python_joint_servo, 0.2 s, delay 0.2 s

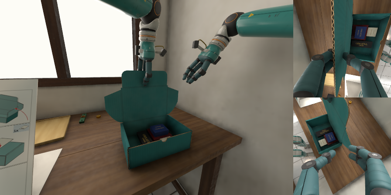R joints 80 53 -40 60 -81 87 -154, 624 -223 256, 16 53 -83, 99 -11 12, 32, tips 0 -25 145, 12 24 147, -12 24 147. L joints 113 15 -83 39 -87 86 -116, 618 -25 246, 22 6 -97, -93 -28 -23, 0, tips 0 8 145, 12 -7 146, -12 -7 147. Torso joints 477. Base. Head -4 14. Camera 201 -6 281, 97 -7 -24, -7 -100 0
right.servo_j([1.393, 0.929, -0.696, 1.045, -1.407, 1.519, -2.682])
right.gripper.move(0.032)
right.move_thumb(0.000, -0.025, 0.145)
right.move_index(0.012, 0.024, 0.147)
right.move_middle(-0.012, 0.024, 0.147)
left.servo_j([1.966, 0.264, -1.445, 0.685, -1.512, 1.506, -2.024])
left.gripper.move(0.000)
left.move_thumb(0.000, 0.008, 0.145)
left.move_index(0.012, -0.007, 0.146)
left.move_middle(-0.012, -0.007, 0.147)
torso.move(0.477)
base.move(0.000, 0.000, 0.000)
head.move(-0.068, 0.245)

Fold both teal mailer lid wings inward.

right.servo_j([1.392, 0.929, -0.697, 1.046, -1.407, 1.519, -2.681])
right.move_index(0.012, 0.023, 0.147)
right.move_middle(-0.012, 0.023, 0.147)
left.servo_j([1.970, 0.307, -1.475, 0.817, -1.559, 1.465, -1.930])
left.move_thumb(0.000, -0.004, 0.139)
left.move_index(0.012, 0.003, 0.143)
left.move_middle(-0.012, 0.003, 0.142)
